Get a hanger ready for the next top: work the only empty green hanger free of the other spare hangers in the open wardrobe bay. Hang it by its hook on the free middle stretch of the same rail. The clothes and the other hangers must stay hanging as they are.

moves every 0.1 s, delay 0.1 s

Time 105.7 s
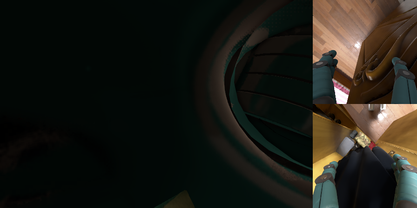C472 R435479354500600500442500419126t500425646i512574647m488574647e464440288 L383447243501600499558500581126t500575645i512426647m488426647e408424183 E446471

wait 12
E501501
E513515
E538542
E566573
E584593
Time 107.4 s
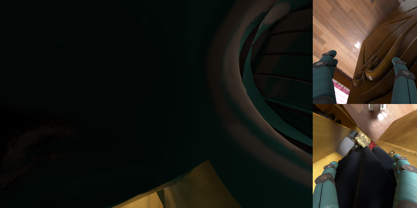C475 R441478358500600500436500423126t500425646i512574647m488574647e465439290 L381446251500600499564500577126t500575645i512426647m488426647e402423189 E453480

E583592
E563570
hold
hold
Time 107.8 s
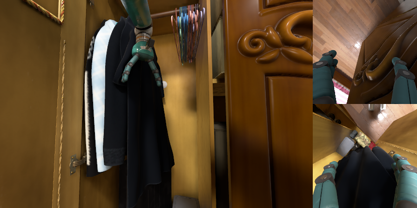C497 R484472365500600500415500448126t500425646i512574647m488574647e485434293 L392441283500600499585500553126t500575645i512426647m488426647e393418218 E470499

hold
hold
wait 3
R500501500 L500501500
Re499498500 Le499496498
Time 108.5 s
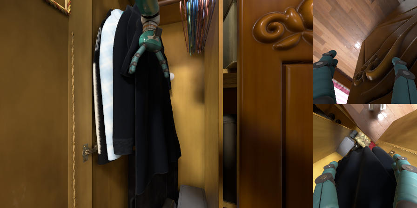C499 R494467364500600500412500453126t500425646i512574647m488574647e491428292 L398436287500600499588500548126t500575645i512426647m488426647e395412222 E471500

R500501500e498495499 L500501500e498492496
R500501500e498493498 L500501501e497490495
R499503500e498492498 Le497488495
Re498490498 Le497486494
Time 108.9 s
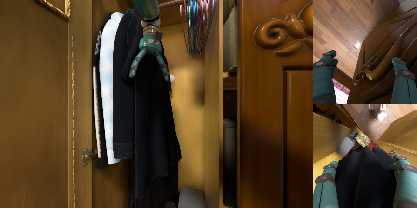C500 R494472364500600500412500453126t500425646i512574647m488574647e490432292 L398441287500600499588500548126t500575645i512426647m488426647e394415221 E471500

Re499489498 Le497485494
R500500500e499489498 Le498484494
Re500490499 Le499485494
R500500500e501491499 L500500500e499487495
